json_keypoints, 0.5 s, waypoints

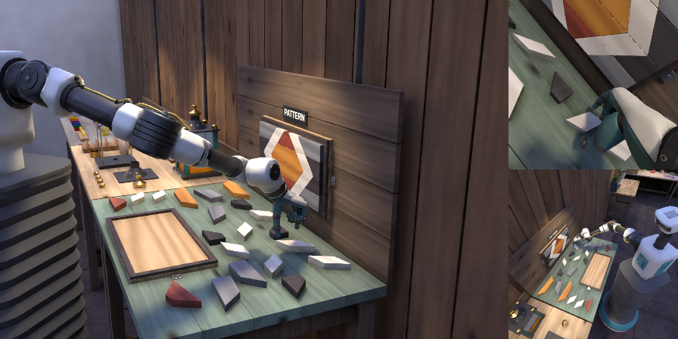R 341 -706 65, 2 -1 -100, 91 -41 2, 41, tips 15 8 125, 15 85 125, 6 43 75, -10 40 67, -21 39 60. Base. Camera -945 -1147 622, 89 37 -27, 39 -92 -1
{"arm": {"points": [338.3, -705.1, 185.2, 312.8, -693.2, 64.6, 368.4, -718.5, 65.8], "thumb": [15.1, 8.2, 124.5], "index": [15.4, 85.3, 125.4], "middle": [6.1, 43.3, 74.8], "ring": [-9.8, 40.0, 66.6], "little": [-21.4, 39.0, 60.0]}, "base": [0.0, 0.0, 0.000]}

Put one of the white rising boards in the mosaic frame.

{"arm": {"points": [335.2, -702.8, 187.7, 310.0, -690.8, 67.0, 365.9, -716.3, 68.5], "thumb": [15.2, 7.9, 124.5], "index": [15.5, 85.5, 125.4], "middle": [5.8, 43.3, 74.4], "ring": [-9.8, 40.0, 66.7], "little": [-21.2, 39.0, 60.1]}, "base": [0.7, -4.2, 0.011]}
